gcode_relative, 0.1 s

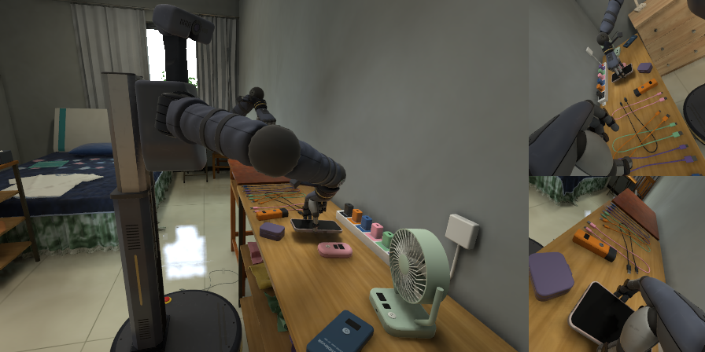R 473 -200 51, 0 -2 -100, 9 100 -2, 73, tips 15 2 125, 24 90 125, 6 91 125, -10 42 56, -22 42 51. L 400 269 274, 0 0 -100, -29 96 0, 28, tips 15 -17 124, 15 -76 125, 7 -43 74, -10 -40 66, -21 -39 60. Base. Camera 139 -950 442, 21 94 -28, 98 -21 3

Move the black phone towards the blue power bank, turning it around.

T1 G91 G1 X-1.0 Y-5.3 Z2.1 A0.3 B0.0 C-3.3 S58.6
T2 G91 G1 X0.0 Y0.0 Z0.0 A0.0 B0.0 C0.0 S27.8
